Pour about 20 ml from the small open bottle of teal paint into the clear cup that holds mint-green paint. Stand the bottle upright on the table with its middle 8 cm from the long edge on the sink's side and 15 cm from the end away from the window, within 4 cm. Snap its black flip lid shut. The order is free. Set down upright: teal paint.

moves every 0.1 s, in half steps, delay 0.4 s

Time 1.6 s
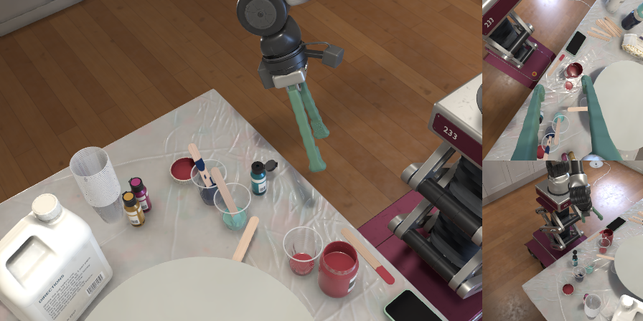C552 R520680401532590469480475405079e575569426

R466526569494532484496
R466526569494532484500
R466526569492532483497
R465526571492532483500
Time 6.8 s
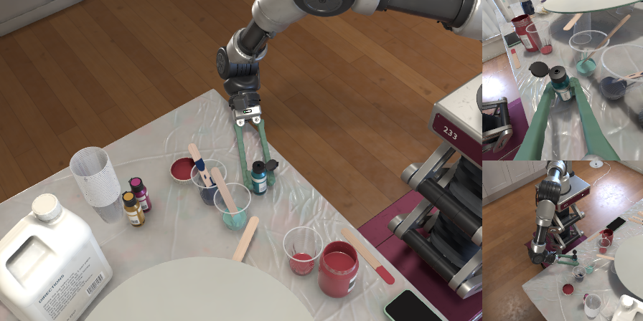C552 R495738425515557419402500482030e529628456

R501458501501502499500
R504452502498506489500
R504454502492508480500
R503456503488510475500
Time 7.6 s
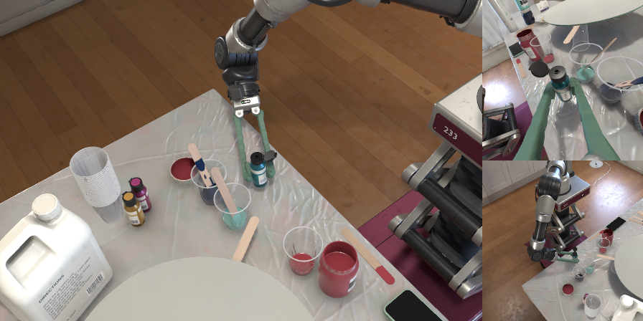C552 R494729424516554417401507486030e531623455

R501458486487514471500
R498466474487514471500
R499478466487514471500
R499488460488514473500
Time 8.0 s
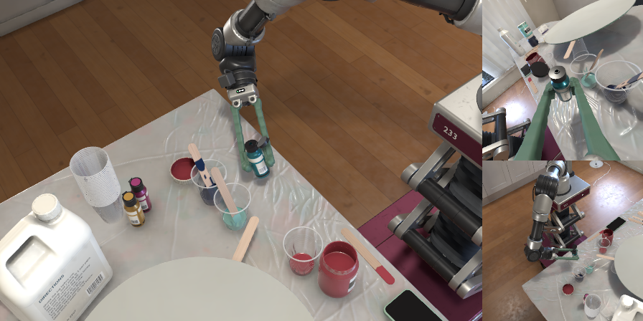C552 R494719424518543411404528494030e532622458

R497494459490514471500
R497496459490514471500
R497496459487514471500e485538475
R496496460488514473500
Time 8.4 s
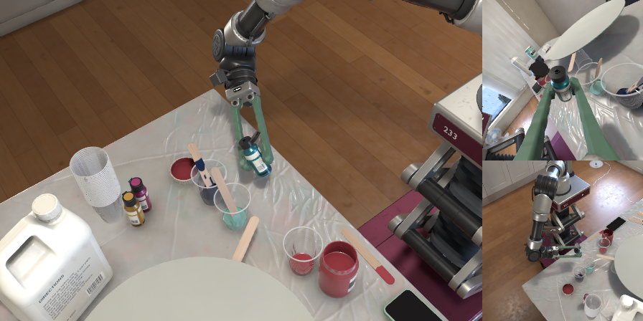C552 R494712418516531406412548501030e532623459

R496498460488514473500
R497496462488514473500
R497496465490514474500
R498498472492512480500
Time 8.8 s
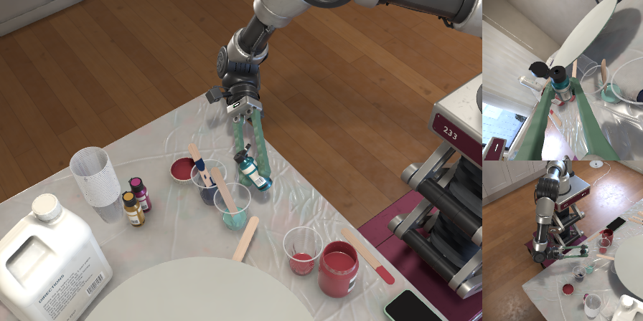C552 R493712409511519403425566504030e530626456

R499498479495508486500
R502498490498504491500
hold
hold
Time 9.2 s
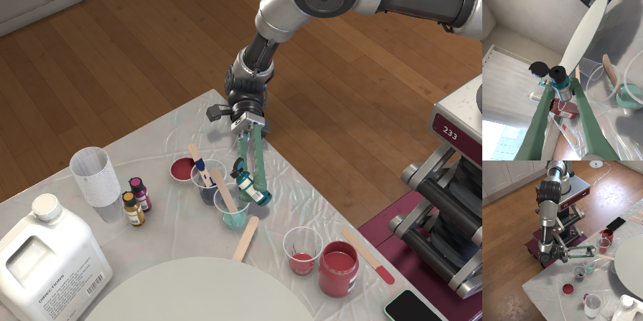C552 R491711400504509401441581505030e529628454

hold
hold
hold
hold
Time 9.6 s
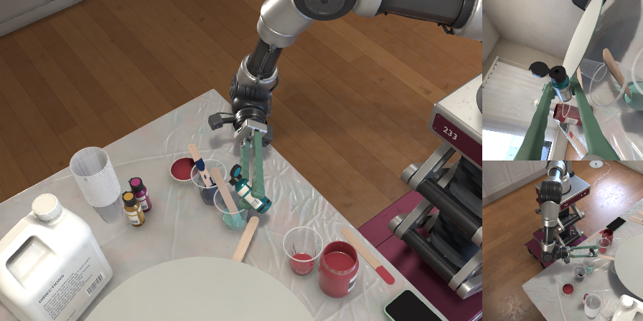C552 R491711397501507400448585506030e529629454

hold
hold
hold
R504500502499500487500
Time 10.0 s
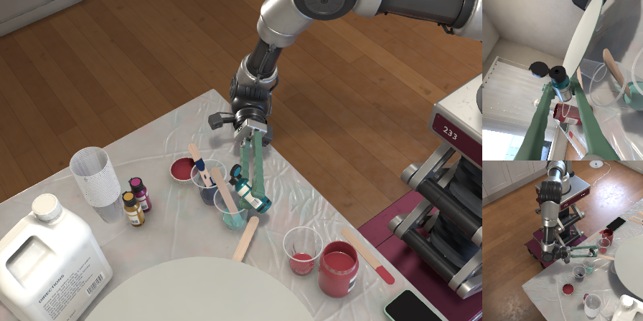C552 R491711397501507400447585506030e529629454

R506502500500502470500
R506502500500502456500
R503500500501504448500
R501500501501504442500
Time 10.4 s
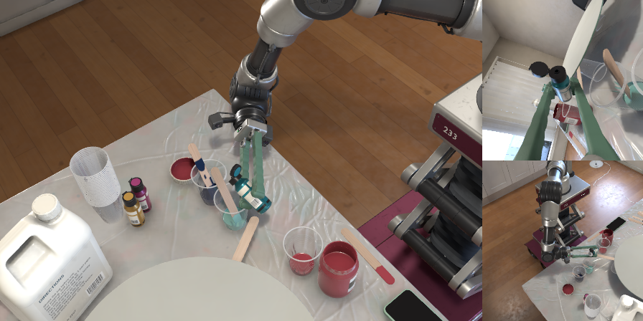C552 R491711397501507400447585506030e529629454

R503498503501504439500
R504498502500504441500
R503498500499504446500e492522480
R501498501501502466500
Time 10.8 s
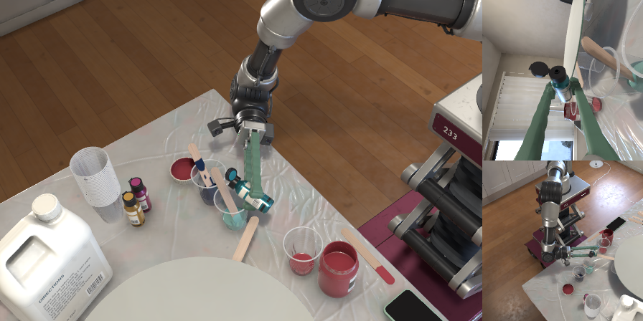C552 R491712397501507400475597506030e529629453

hold
hold
hold
hold
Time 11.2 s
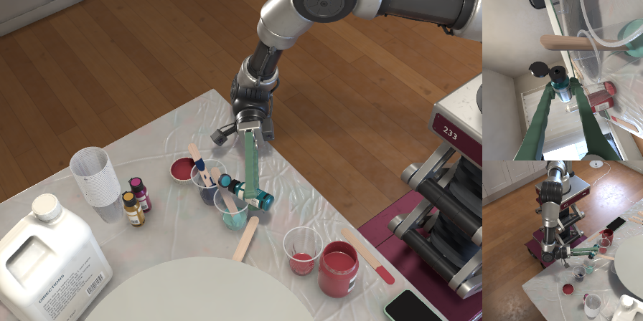C552 R491712397501506400520598506030e529629452

hold
R504498502
hold
hold
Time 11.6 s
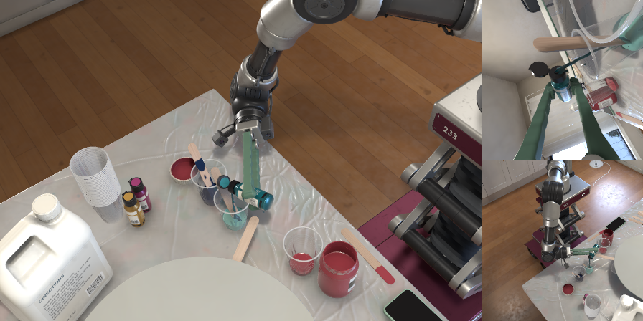C552 R491712397501507400525597507030e529629452

hold
hold
hold
hold
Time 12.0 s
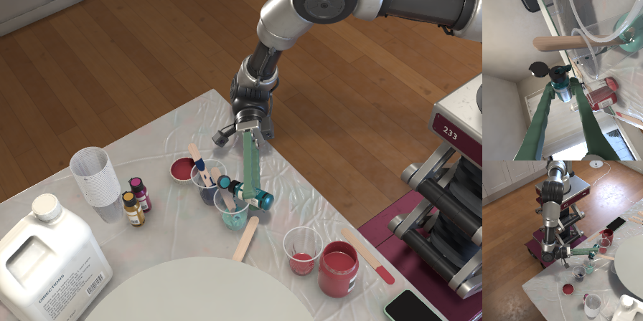C552 R491712397501507400525597507030e529629452

hold
hold
hold
hold
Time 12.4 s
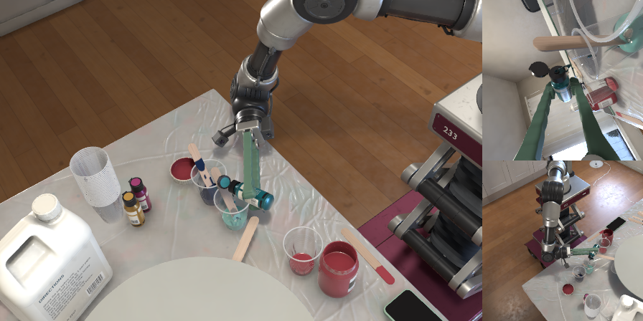C552 R491712397501507400525597507030e529629452

hold
R501498501499500490500
R501498501499500484500
R504500502500500489500
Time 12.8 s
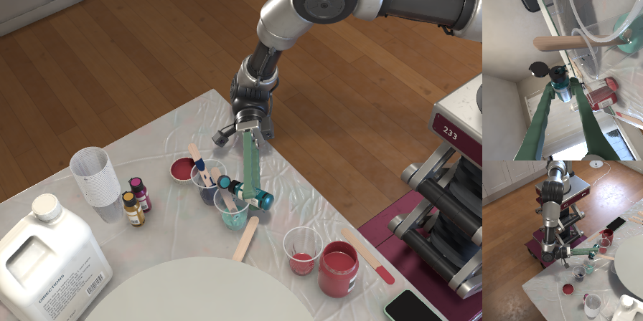C552 R491712397501507400524597507030e529629452

R504498502
hold
hold
hold
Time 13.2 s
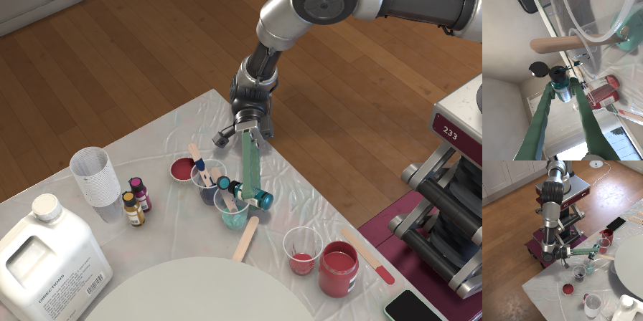C552 R491712397501507400530595507030e529629452

hold
hold
hold
hold
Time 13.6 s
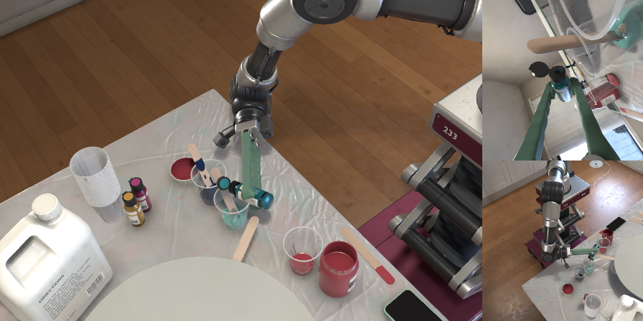C552 R491712397501507400532594507030e529629452

hold
hold
R503500500500500506500
R503500500500498533500
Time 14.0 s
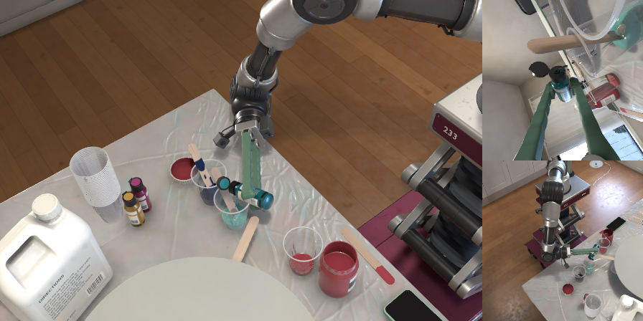C552 R491712397501507400532594507030e529629452

R503498503499496561500
R503496503498496575500
R503498503500496576500
R501500501500494576500
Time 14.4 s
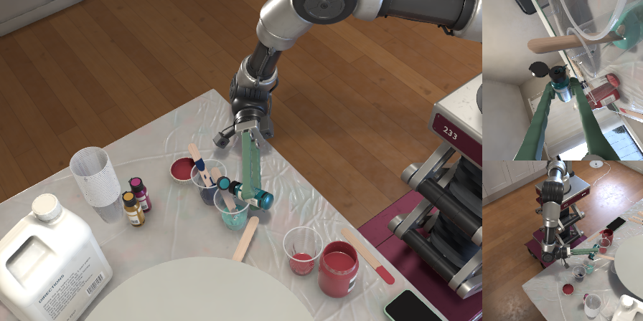C552 R491712397501507400531595507030e529629452

R501500501500494574500e493522490
R503498500498498545500
R504498502499500514500
R503498503
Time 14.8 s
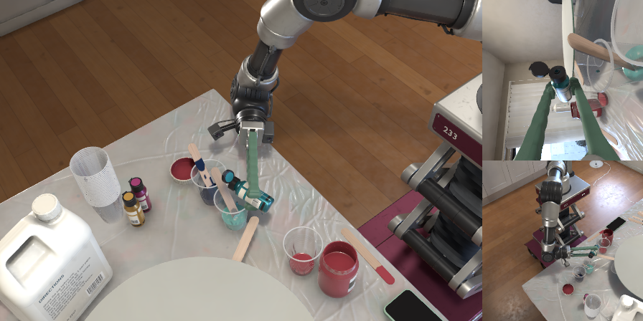C552 R491712397501507400480598507030e529629453

hold
R503498500
hold
hold
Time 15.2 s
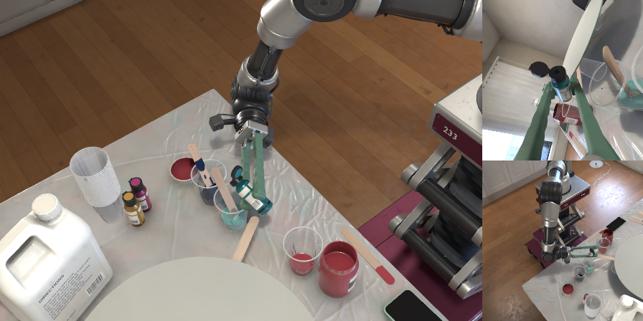C552 R491712397501507400447585505030e529629453

hold
hold
hold
hold
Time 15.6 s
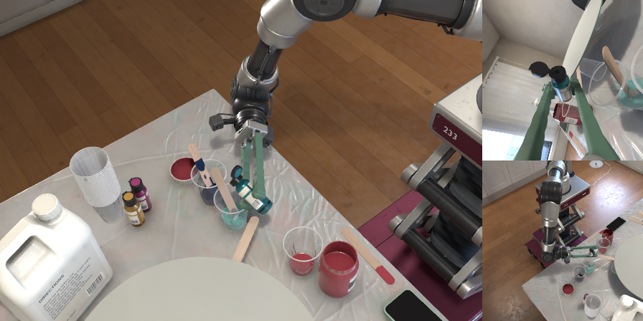C552 R491712397501507400448585505030e529629453

hold
R504498504500500503500
R509494516504500507500
R513490532510500510500
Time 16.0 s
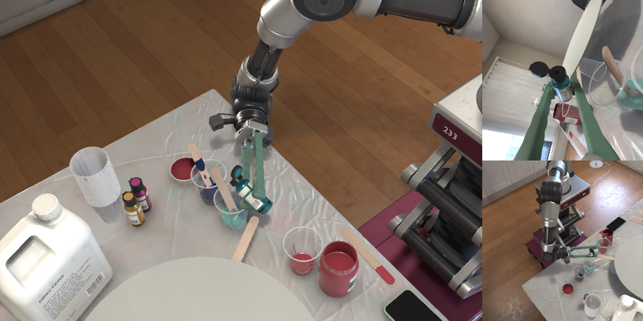C552 R491712397501507400448585505030e529629453

R519486547516500518500
R523482560519500523500
R520484572522500526500
R508486577522500526500
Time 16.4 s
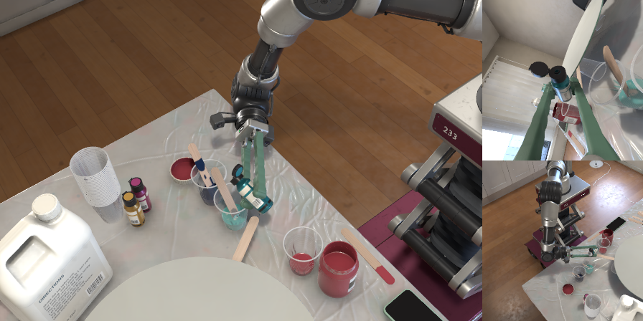C552 R492711398500508400446584506030e529628454

R497492579522500526500
R488496579522500526500
R480500576522502526500e501498504
R473504574522502526500e499502501
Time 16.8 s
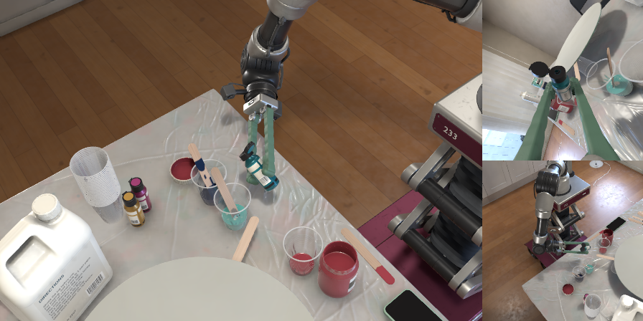C552 R496708410497521402433572518030e534617457

R467508571522502526500e497508503
R466510572523502528500
R465516571521502529500
R465522568521502529500
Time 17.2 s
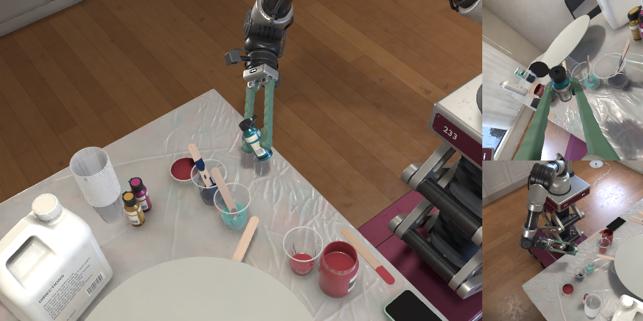C552 R493708428490536407421554529030e537611462

R465532562522504526500
R465540557522504526500
R467550550520502525500
R467560544516502520500
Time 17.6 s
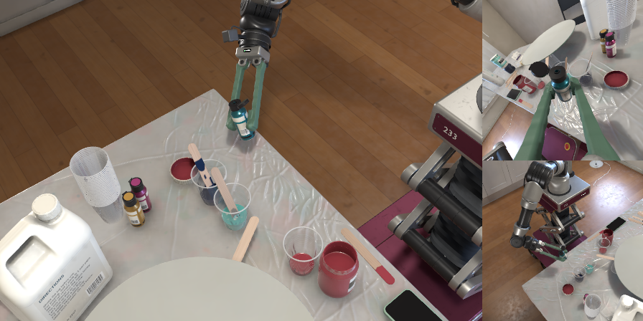C552 R485710443481547414412530536030e538610466

R472568534511502512500
R478568529e473578503
R489556518e477568499
R498540507e485548495
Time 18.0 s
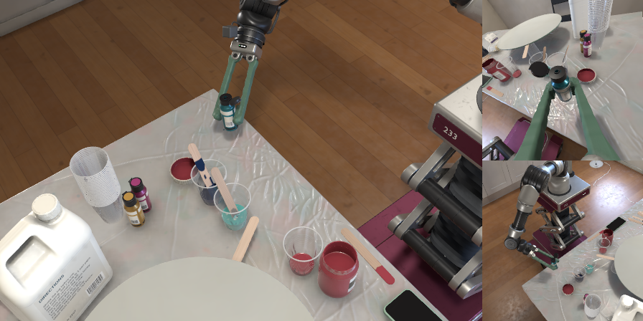C552 R477719455470555422409507540030e537615470

R501528501e489534491
R501518501e488532490
R503508500
hold
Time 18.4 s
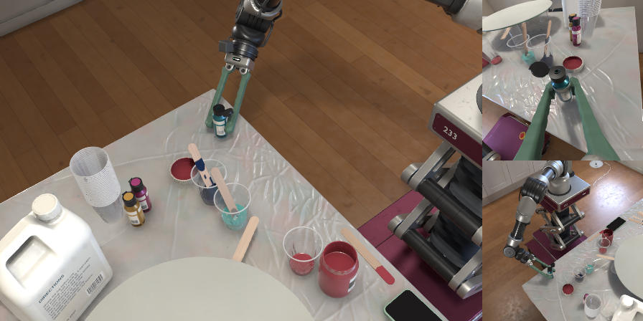C552 R472734461467557425409500541030e534628474

hold
hold
hold
hold
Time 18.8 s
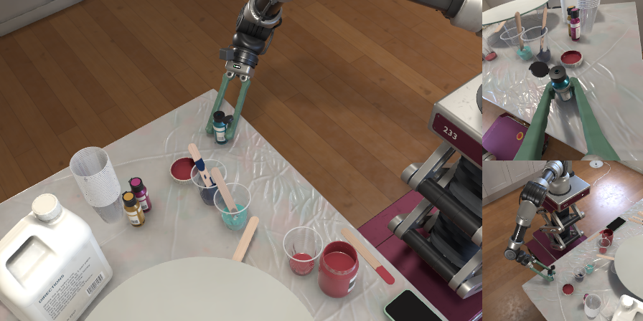C552 R472738462466557425409500541030e533632474

hold
hold
hold
R501500501500500500522
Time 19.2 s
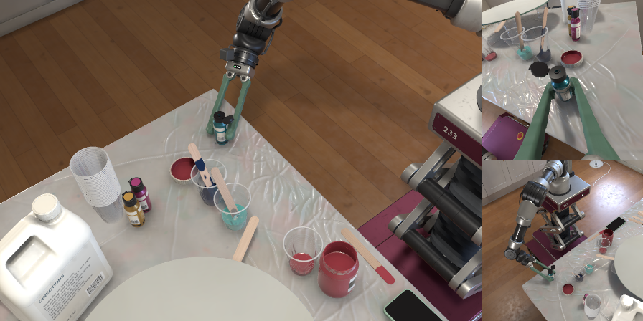C552 R472738461466557425409500541030e533632474

hold
hold
hold
R507492507
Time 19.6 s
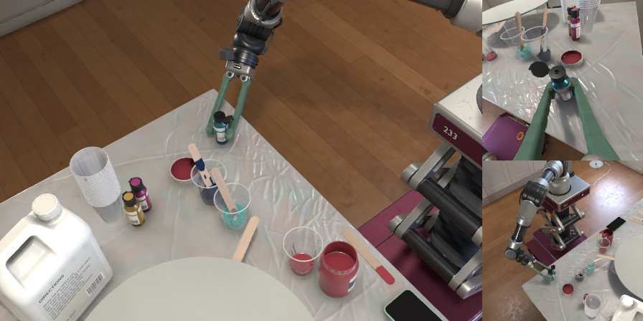C552 R472738461466557425409500541030e533632474

R513480523
R518470538504502499508
R520466542514506492500
R517462536523510487514
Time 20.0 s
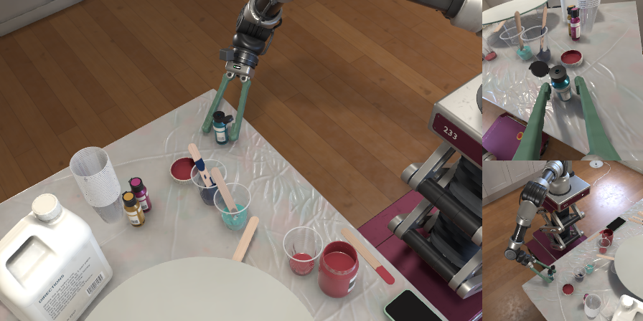C552 R472738461466557425409500541052e533632474

R515460525529510484500
R511460515530510483504
R507462507530512483500
R504462502532512481500
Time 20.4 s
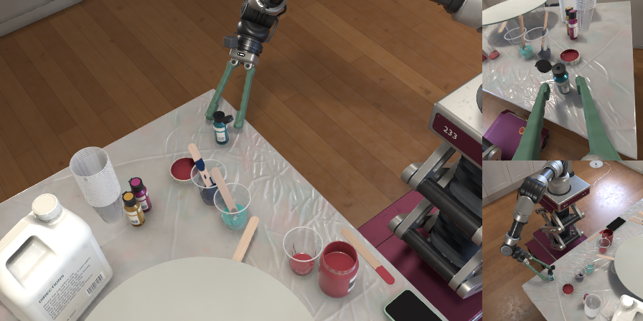C552 R475733468466562429410500543059e535625475

R503464494532510481500
R500466492530510483500
R502470487530512483500
R501478483530512483500
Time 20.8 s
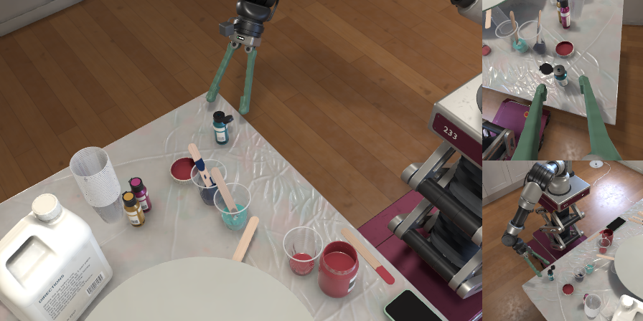C552 R477725472469579448414500551070e538610462

R501488477530512483500e495522388
R500496476530512483500
R500504473529510484500
R499508479526508487500
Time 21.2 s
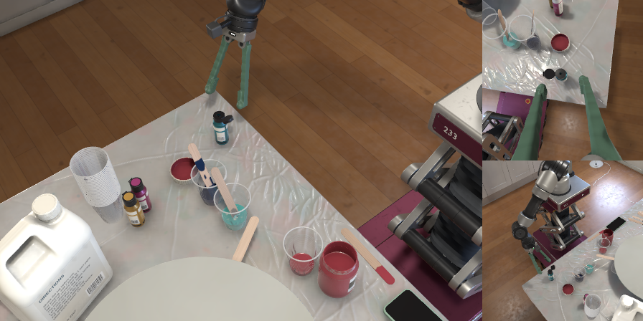C552 R477718470477593470419499558070e541601443

R502508485522508488500
R502504490514506492500
R502500496
hold
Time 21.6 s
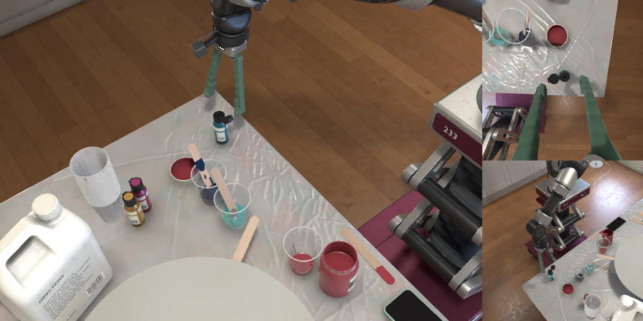C552 R476716465486599491423495564070e542603423

R503498503500500500500
hold
hold
R504516504
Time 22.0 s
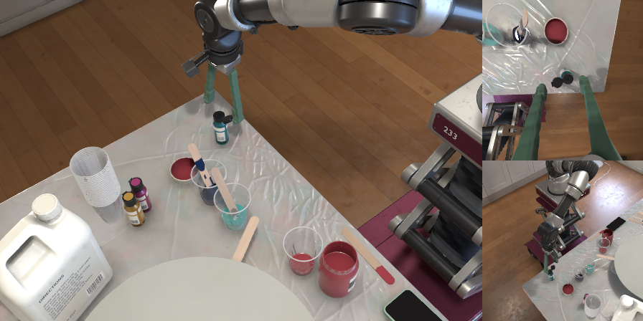C552 R476717462493600505426492567070e542607413

R504534504500498500500
R503542503
R503536503
R503522503
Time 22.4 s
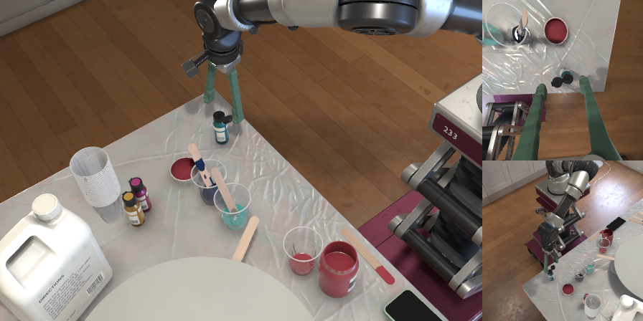C552 R476717462494600505426492567070e542607413

hold
R501498501
R503498503501500501481
hold
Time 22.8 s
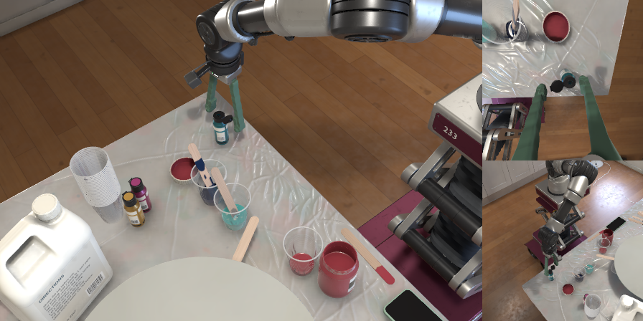C552 R476726462494600506426492566070e539612414

R503498500
hold
R501498501497500500500
R500494503493500493500
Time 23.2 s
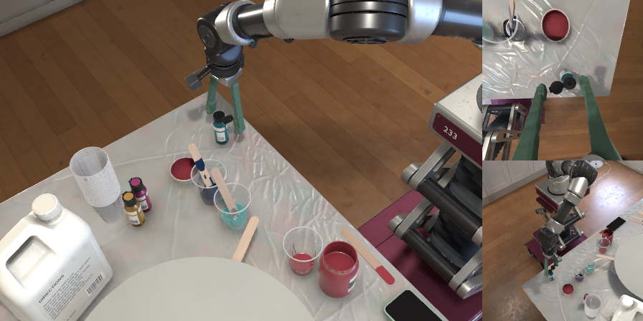C552 R476727463494600506426491566069e539612414

R498492504488500487500
R500492506485500484500
R500492506484500482493
R500492506484500482500
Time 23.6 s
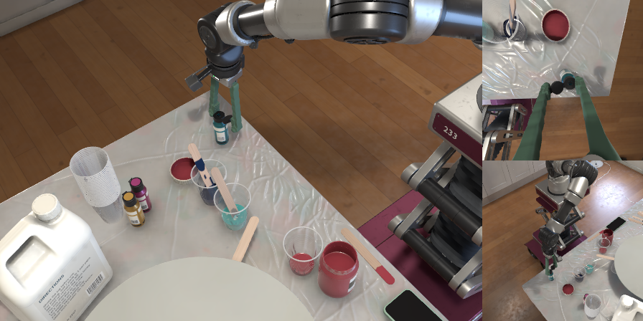C552 R476727462493600506426491566051e539612414

R498494507485500484490
R498496507485500484494
R497496506485500487490
R498496507486500488494
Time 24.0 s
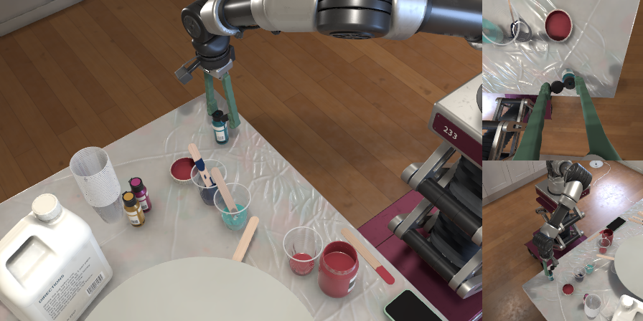C552 R475725463505600495426507566050e535616422

R498498507489500488496
R500498506492500491496
R501498504494500497500
R503498503497500500500
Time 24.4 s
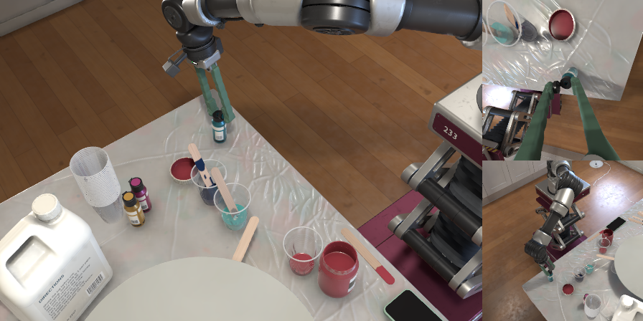C552 R474724464518597484427524565031e531623433

hold
hold
R503500500500500500497
hold
